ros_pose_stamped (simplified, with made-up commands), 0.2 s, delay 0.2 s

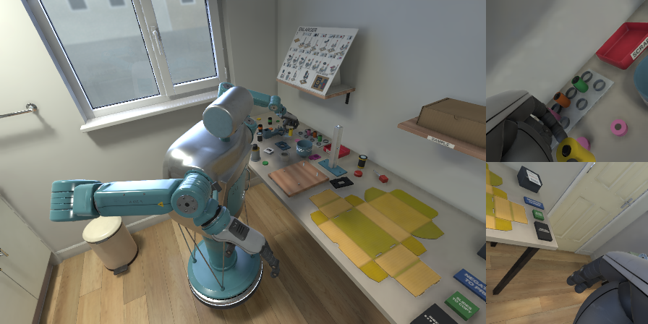R 382 -385 1042, 0 0 -100, 100 0 0, 96, tips 15 -12 123, 21 106 124, 4 106 125. L 257 619 867, -1 0 -100, -72 -69 1, 13, tips 17 -28 107, 17 -65 108, 6 -45 63. Base. Camera 524 -662 1541, -36 74 -57, 92 38 -9
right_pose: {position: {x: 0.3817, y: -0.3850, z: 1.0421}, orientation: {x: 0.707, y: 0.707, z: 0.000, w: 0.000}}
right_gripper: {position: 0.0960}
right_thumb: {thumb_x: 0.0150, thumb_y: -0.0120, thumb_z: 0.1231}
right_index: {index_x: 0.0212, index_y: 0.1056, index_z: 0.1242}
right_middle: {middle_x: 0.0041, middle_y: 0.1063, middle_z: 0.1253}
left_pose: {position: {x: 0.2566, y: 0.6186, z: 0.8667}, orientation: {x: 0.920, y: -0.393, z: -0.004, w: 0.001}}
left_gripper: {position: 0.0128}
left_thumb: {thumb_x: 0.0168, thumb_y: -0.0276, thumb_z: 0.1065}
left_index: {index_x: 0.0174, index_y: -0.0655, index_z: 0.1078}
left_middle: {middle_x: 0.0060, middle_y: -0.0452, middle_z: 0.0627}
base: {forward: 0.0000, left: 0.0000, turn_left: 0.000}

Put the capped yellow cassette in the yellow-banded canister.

right_pose: {position: {x: 0.3817, y: -0.3849, z: 1.0420}, orientation: {x: 0.707, y: 0.707, z: 0.000, w: 0.000}}
left_pose: {position: {x: 0.2567, y: 0.6187, z: 0.8666}, orientation: {x: 0.920, y: -0.393, z: -0.004, w: 0.002}}
left_gripper: {position: 0.0000}
left_thumb: {thumb_x: 0.0167, thumb_y: -0.0335, thumb_z: 0.1036}
left_index: {index_x: 0.0184, index_y: -0.0575, index_z: 0.1039}
left_middle: {middle_x: 0.0060, middle_y: -0.0453, middle_z: 0.0627}
base: {forward: -0.0063, left: 0.0091, turn_left: 0.070}
